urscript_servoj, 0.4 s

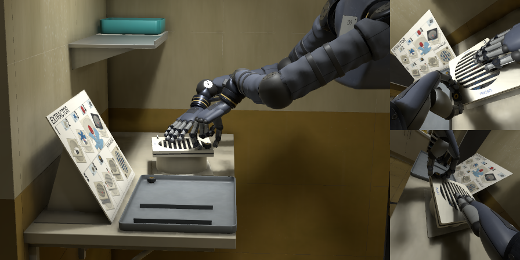R joints 20 51 -30 81 96 -52 -57, 521 -299 51, 5 20 -98, 61 77 19, 30, tips 56 104 74, 27 143 97, 4 154 102, -18 145 97, -40 123 85. L joints 59 -5 -89 81 22 -92 96, 490 -133 100, 0 -1 -100, -99 -17 0, 36, tips 15 -21 124, 23 -72 125, 6 -72 125, -10 -40 66, -21 -39 59. Torso joints 779. Camera 710 1782 563, -9 -97 -21, -100 9 1
servoj([0.3471, 0.8821, -0.5254, 1.4220, 1.6825, -0.9017, -0.9930]) # right
rq_move(177) # right
set_thumb([0.056, 0.104, 0.074]) # right
set_index([0.027, 0.143, 0.097]) # right
set_middle([0.004, 0.154, 0.102]) # right
set_ring([-0.018, 0.145, 0.097]) # right
set_little([-0.040, 0.123, 0.085]) # right
servoj([1.0259, -0.0931, -1.5554, 1.4146, 0.3821, -1.6109, 1.6763]) # left
rq_move(160) # left
set_thumb([0.015, -0.021, 0.124]) # left
set_index([0.023, -0.072, 0.125]) # left
set_middle([0.006, -0.072, 0.125]) # left
set_ring([-0.010, -0.040, 0.066]) # left
set_little([-0.021, -0.039, 0.059]) # left
set_torso([0.779])

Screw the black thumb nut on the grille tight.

servoj([0.3718, 0.8768, -0.5573, 1.4047, 1.6431, -0.9222, -0.9523]) # right
rq_move(216) # right
set_middle([0.002, 0.138, 0.116]) # right
set_ring([-0.018, 0.144, 0.098]) # right
set_little([-0.040, 0.123, 0.086]) # right
servoj([1.0268, -0.1003, -1.5557, 1.4033, 0.3843, -1.6147, 1.6728]) # left
rq_move(175) # left
set_thumb([0.015, -0.026, 0.124]) # left
set_index([0.023, -0.067, 0.125]) # left
set_middle([0.006, -0.067, 0.125]) # left
set_ring([-0.010, -0.041, 0.066]) # left
